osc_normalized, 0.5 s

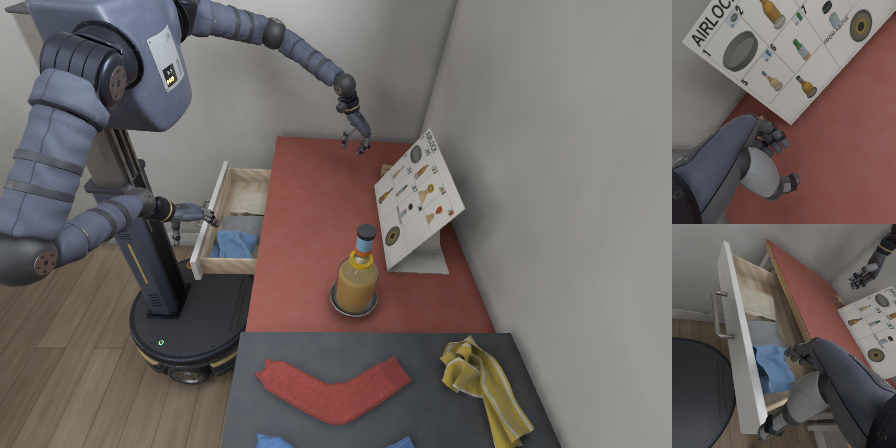R 121 -104 799, 7 2 -100, 63 78 6, 96, tips 15 -13 123, 21 105 124, 4 106 126, -13 107 122, -28 103 103. L 599 250 913, -25 5 -97, -95 20 25, 39, tips 15 -20 124, 21 -74 126, 4 -74 125, -13 -74 122, -27 -76 109. Base. Camera 492 -847 1572, 5 73 -69, 100 1 8

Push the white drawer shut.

[-0.420, 0.038, -0.113, 0.127, -0.095, -0.250, -1.00, 0.000, 0.000, 0.000, 0.000, 0.000, 0.000, 0.000, 0.000, 0.000, 0.000, 0.000, 0.000, 0.000, 0.000, 0.000, 0.000, 0.000, 0.000, 0.000, 0.000, 0.000, 0.19, 0.000, 0.000, 0.000, 0.000, 0.000, 0.000, 0.000, 0.000, 0.000, 0.000, 0.000, 0.000, 0.000, 0.000, 0.000, 0.000, 0.000, 0.000]
